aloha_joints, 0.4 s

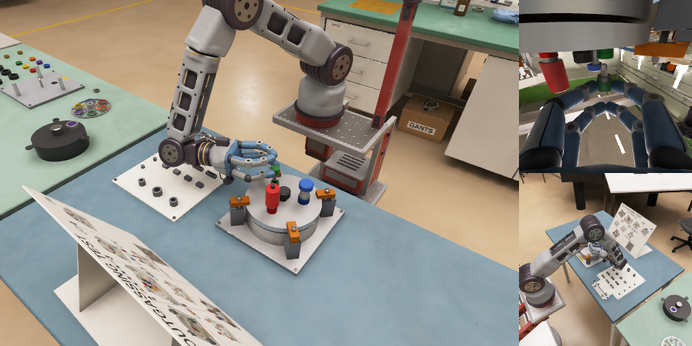R joints 13 52 105 63 108 111, 730 113 147, -30 95 11, -95 -31 0, 17, tips 19 -17 146, 18 16 146, -18 6 146, -18 -6 146. Torso joints 421. Base. Camera 1277 475 665, -62 -45 -64, -60 80 2
[0.231, 0.911, 1.829, 1.107, 1.882, 1.934, 0.13, 0.019, -0.017, 0.146, 0.018, 0.016, 0.146, -0.018, 0.006, 0.146, -0.018, -0.006, 0.146, 0.421, 0.000, 0.000, 0.000]

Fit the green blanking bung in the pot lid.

[0.231, 0.932, 1.825, 1.104, 1.881, 1.924, 0.02, 0.019, -0.012, 0.144, 0.018, 0.009, 0.144, -0.018, 0.001, 0.143, -0.018, -0.001, 0.143, 0.421, 0.000, 0.000, 0.000]
